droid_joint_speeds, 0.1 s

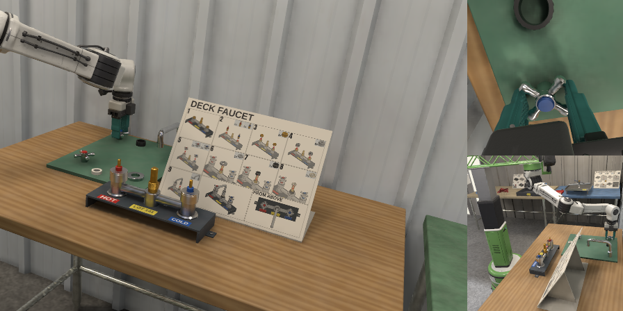R joints 51 70 -94 71 72 -80 126, 913 -218 36, 0 0 -100, -97 24 0, 44. Torso joints 509. Base. Camera -639 -658 606, 94 2 -35, 7 -99 14

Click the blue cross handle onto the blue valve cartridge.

[0.10, 0.06, 0.04, 0.19, 0.02, -0.11, 0.07, 0.64, 0.001, 0.000, 0.000, 0.00]
